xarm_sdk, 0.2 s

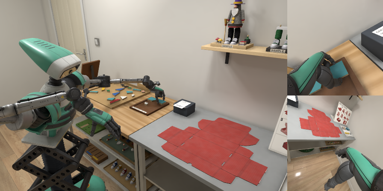R 404 -290 226, 0 0 -100, 100 0 0, 96, tips 15 -12 123, 21 106 124, 4 106 125, -13 107 122, -28 104 102. L 668 471 33, 15 -15 -98, -68 -74 0, 32, tips 15 -15 124, 15 -78 125, 7 -45 63, -10 -43 56, -22 -42 50. Base. Camera 624 -1036 725, -6 92 -39, 100 5 -3
right.set_servo_cartesian([403.8, -289.7, 225.6, -180.0, 0.0, 90.0])
right.set_gripper_position(850)
right.move_thumb(14.9, -12.0, 123.1)
right.move_index(21.1, 105.6, 124.2)
right.move_middle(3.9, 106.3, 125.3)
right.move_ring(-12.6, 106.7, 121.6)
right.move_little(-28.2, 104.3, 102.2)
left.set_servo_cartesian([668.0, 470.9, 32.7, 179.7, -12.2, -42.5])
left.set_gripper_position(282)
left.move_thumb(15.5, -14.8, 124.4)
left.move_index(15.3, -78.1, 125.2)
left.move_middle(6.6, -45.0, 62.8)
left.move_ring(-10.1, -43.1, 55.7)
left.move_little(-21.9, -41.9, 50.4)
base.move(0.0, 0.0, 0.0)

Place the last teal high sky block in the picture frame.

right.set_servo_cartesian([403.7, -289.7, 225.6, -180.0, 0.0, 90.0])
left.set_servo_cartesian([668.3, 471.4, 33.1, 179.7, -12.2, -42.5])
left.set_gripper_position(154)
left.move_thumb(15.5, -17.8, 124.4)
left.move_index(15.4, -75.1, 125.2)
left.move_middle(6.6, -44.5, 63.5)
left.move_ring(-10.4, -42.5, 55.9)
left.move_little(-21.5, -41.9, 50.4)
